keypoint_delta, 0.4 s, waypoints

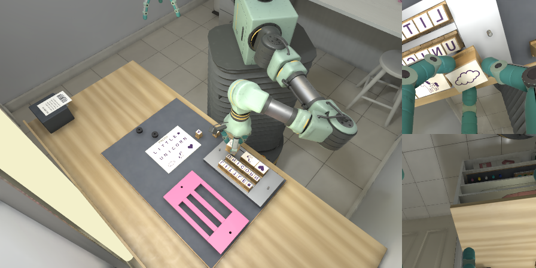R -181 646 1111, 0 100 0, 13 0 -99, 142, tips 0 -82 147, 71 41 147, -71 41 147. L 106 795 509, -5 100 -7, -81 0 59, 34, tips 0 24 146, 23 -12 147, -21 -12 147. Base. Camera 882, -1 82 57, 100 1 0

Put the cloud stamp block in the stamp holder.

R500500500500500500500500500 L519521501516501498486501508t500498499i492501497m507503498 B500500500
